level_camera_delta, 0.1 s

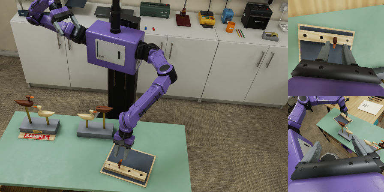R -333 732 1283, 58 59 -56, -70 2 -71, 94. L -17 1127 781, -12 94 -31, -94 0 35, 38. Base. Camera 2015, 6 67 74, 100 -9 0

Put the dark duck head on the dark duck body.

R500500500500500500500 L500513493498494500500 B500500500
